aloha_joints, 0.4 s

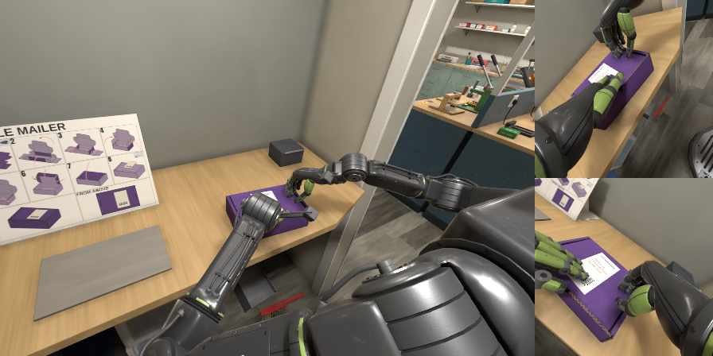R joints 53 22 -65 98 31 -61 51, 531 32 945, 9 26 -96, 92 35 18, 13, tips 15 33 124, 21 61 125, 4 61 126, -13 62 122, -27 64 109. L joints 23 47 -34 124 46 -72 28, 412 157 920, -7 -12 -99, -91 42 1, 28, tips 55 -104 74, 27 -143 97, 15 -150 105, -18 -145 98, -39 -123 85. Torso joints 472. Base. Camera 8 404 1454, 73 -37 -58, -39 -91 10
[0.410, 0.827, -0.600, 2.173, 0.802, -1.255, 0.495, 0.29, 0.055, -0.104, 0.074, 0.027, -0.143, 0.097, 0.015, -0.150, 0.105, -0.018, -0.145, 0.098, -0.039, -0.123, 0.085, 0.934, 0.390, -1.134, 1.719, 0.544, -1.061, 0.891, 0.14, 0.015, 0.033, 0.124, 0.021, 0.061, 0.125, 0.004, 0.061, 0.126, -0.013, 0.062, 0.122, -0.027, 0.064, 0.109, 0.472, 0.000, 0.000, 0.000]

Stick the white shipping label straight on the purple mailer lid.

[0.522, 0.754, -0.627, 1.996, 0.850, -1.278, 0.412, 0.27, 0.055, -0.104, 0.074, 0.027, -0.144, 0.097, 0.005, -0.147, 0.108, -0.018, -0.144, 0.098, -0.039, -0.123, 0.085, 0.926, 0.387, -1.139, 1.706, 0.536, -1.050, 0.891, 0.17, 0.016, 0.030, 0.126, 0.021, 0.061, 0.125, 0.004, 0.062, 0.125, -0.013, 0.061, 0.122, -0.027, 0.063, 0.109, 0.472, 0.000, 0.000, 0.000]
